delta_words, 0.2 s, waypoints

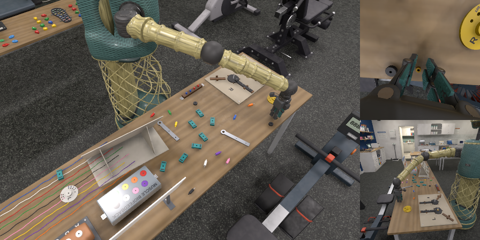R 602 1202 975, -1 100 0, 87 0 49, 24. Base. Camera 1232, 0 79 61, 100 0 0

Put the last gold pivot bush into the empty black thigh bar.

R right 1 down 10 tipaway 0 B500500500
